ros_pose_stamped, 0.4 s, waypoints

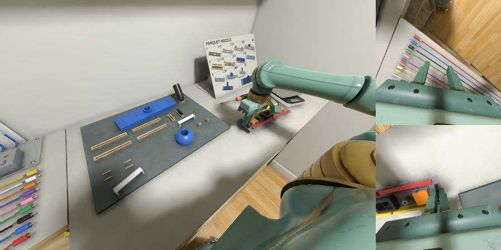R 377 -486 33, 0 1 -100, 15 99 1, 7. L 459 354 159, 0 0 -100, -39 92 0, 43. Base. Head -37 44. Camera 213 -49 404, 57 -43 -70, -60 -80 0
right_pose: {position: {x: 0.3771, y: -0.4858, z: 0.0328}, orientation: {x: 0.077, y: 0.997, z: 0.003, w: 0.001}}
right_gripper: {position: 0.0067}
left_pose: {position: {x: 0.4588, y: 0.3541, z: 0.1589}, orientation: {x: -0.197, y: 0.980, z: -0.002, w: 0.002}}
left_gripper: {position: 0.0430}
base: {forward: 0.0000, left: 0.0000, turn_left: 0.000}
head: {pan: -0.642, tilt: 0.771}

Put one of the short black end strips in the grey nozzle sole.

right_pose: {position: {x: 0.3778, y: -0.4858, z: 0.0284}, orientation: {x: 0.077, y: 0.997, z: 0.001, w: 0.001}}
right_gripper: {position: 0.0000}
left_pose: {position: {x: 0.4588, y: 0.3541, z: 0.1588}, orientation: {x: -0.197, y: 0.980, z: -0.002, w: 0.002}}
